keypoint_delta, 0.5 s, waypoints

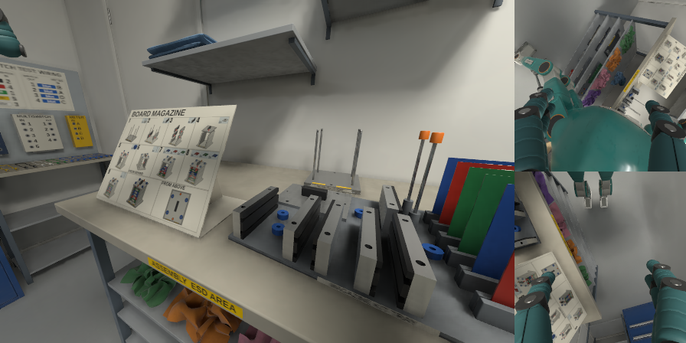R -261 -68 112, 0 100 0, -70 0 -72, 126, tips 0 -75 146, 12 74 147, -12 74 147. L -242 142 -363, 21 58 79, -25 -75 62, 126, tips 0 75 145, 12 -74 147, -12 -74 147. Base. Head -46 16. Camera 227, 0 28 96, 100 0 0

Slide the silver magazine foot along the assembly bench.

R570506526501500455496500546t500516500i500481500m500481500 L500500500501500500500500500 B500500500 E501500
